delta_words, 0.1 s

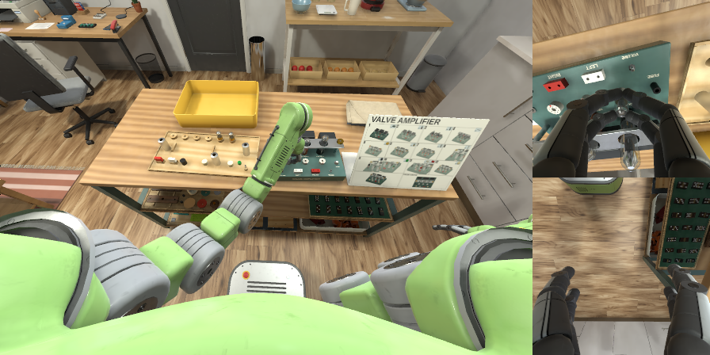R 600 608 95, 0 100 0, 1 0 100, 126, tips 18 -74 147, 18 74 147, -18 74 147, -18 -74 147. L 96 591 457, 5 98 19, -97 0 25, 0, tips 19 9 145, 18 -6 144, -18 -13 145, -18 14 145. Base. Camera 1476, 0 85 52, 100 0 0

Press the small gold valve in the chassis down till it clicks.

R away 1 tipaway 0i500500500m500500500r500500500 L left 1 down 5 near 2 tipnear 1 tipleft 1t500501500i500500500m500506499r500493499 B500500500
